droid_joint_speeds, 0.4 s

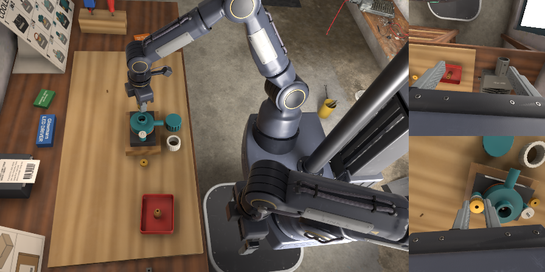R joints -6 36 -13 89 -16 55 -15, 515 -256 126, 1 0 -100, -33 94 0, 23. L joints -27 -9 -8 115 -21 81 23, 297 217 299, 0 0 -100, 0 100 0, 110. Torso joints 514. Base. Camera 491 411 1013, -17 -51 -84, -99 12 12

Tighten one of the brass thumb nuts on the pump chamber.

[-0.34, 0.09, -0.50, -0.02, 0.37, -0.01, 1.90, 1.00, 0.00, 0.00, 0.00, 0.00, 0.00, 0.00, 0.00, 0.00, 0.000, 0.000, 0.000, 0.000]
